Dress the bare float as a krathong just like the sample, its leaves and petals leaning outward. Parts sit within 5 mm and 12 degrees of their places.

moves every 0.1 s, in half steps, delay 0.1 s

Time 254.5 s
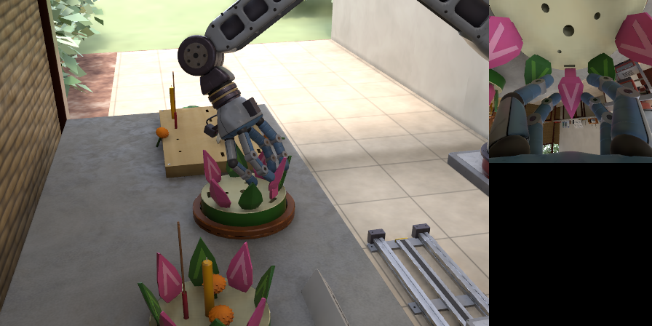C525 R510614479550580468555499583050t518467646i518533646m482525651r482475651e560514502

R491504503498500498500
R493502503
R498504500
R502504498
R505504497
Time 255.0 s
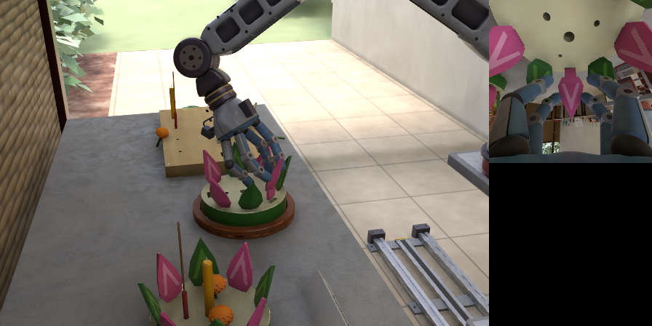C525 R509615479551580467555499583050t518467646i518533646m482525651r482475651e559516503

R505504497
R502508498
R500512500
R500512500
R500512500
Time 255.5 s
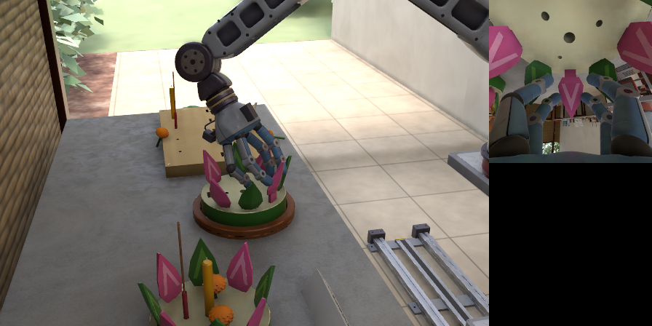C525 R510617479551580467555499583050t518467646i518533646m482525651r482475651e558517502

R500512500
R500512500
R500512500
R500510500
R500506500
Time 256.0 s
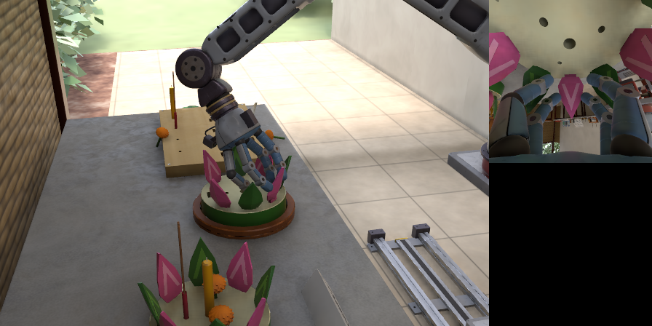C525 R510620479551580467555499583050t518467646i518533646m482525651r482475651e557518502

R500502500
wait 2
Rm500499500r500502500
Rm500507500r500493500
Rm500510500r500491500
Rm500509500r500491500
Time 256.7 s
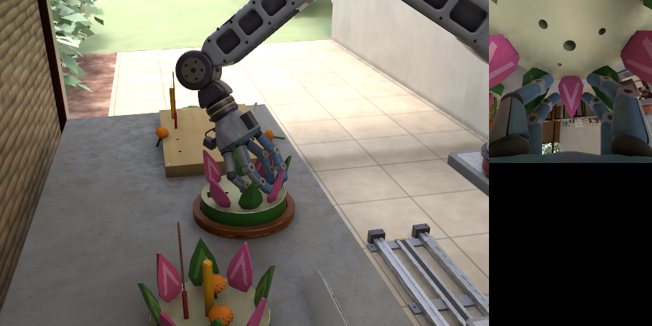C525 R510620479551580467555499583050t518467646i518533646m482531651r482470652e557518502

Rm500502498r500496498
Rm500501498r500497498
hold
Rm500499498r500500498
hold
Rm500498498r500502498
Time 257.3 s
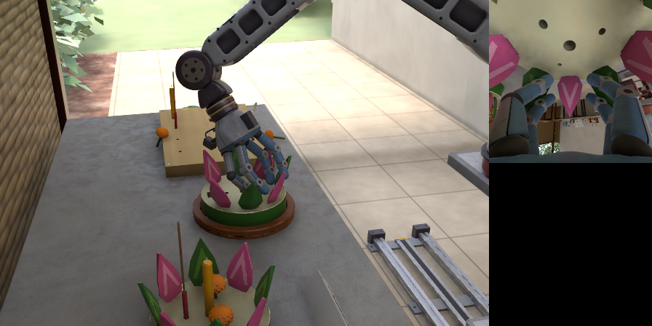C525 R510620479551580467555499583050t518467646i518533646m482531647r482468647e557518502

Rr500502498
Rm500499499
Rr500501499
R500494500
R500486500
R500468500
R500448500
R500422500
